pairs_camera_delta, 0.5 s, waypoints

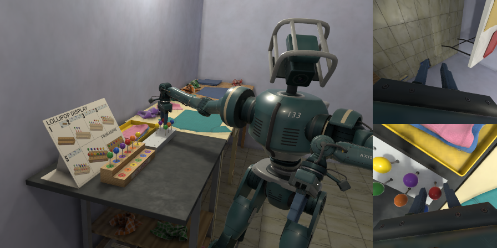R -137 -14 1791, -7 95 32, -46 -31 83, 40. L 290 251 794, -44 89 -14, -50 -37 -78, 28. Base. Camera 659, 7 -94 -33

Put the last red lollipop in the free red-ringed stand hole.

R: position x=+0 y=+0 z=+0 grip=-12 | L: position x=+0 y=+0 z=+0 rotation rx=+0.0 ry=+0.0 rz=-0.1 | base forward=+0 left=+0 turn_left=+0.0
